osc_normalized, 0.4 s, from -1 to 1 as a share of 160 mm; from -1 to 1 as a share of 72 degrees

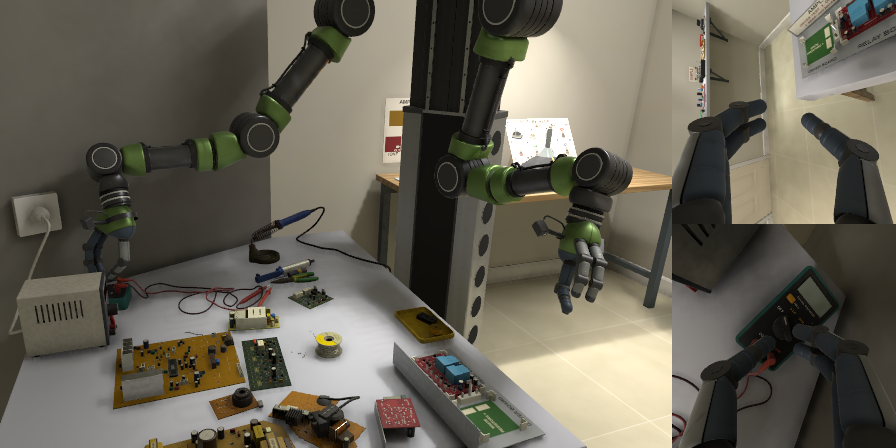R 669 -404 79, 30 -13 -95, 25 -95 21, 19, tips 0 -19 146, 12 18 146, -12 18 146. L 300 462 169, 77 26 -58, -43 -46 -77, 38, tips 0 28 145, 12 -27 146, -12 -27 146. Base. Camera 1146 644 543, -73 -60 -31, -64 77 2

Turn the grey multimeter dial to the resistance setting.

[0.067, -0.037, -0.112, 0.000, 0.018, 0.020, 0.69, 0.000, 0.000, 0.000, 0.000, 0.000, 0.000, 0.000, 0.000, 0.000, 0.000, 0.000, 0.000, 0.000, 0.000, 0.000, 0.39, 0.000, 0.000, 0.000, 0.000, 0.000, 0.000, 0.000, 0.000, 0.000, 0.000, 0.000, 0.000]
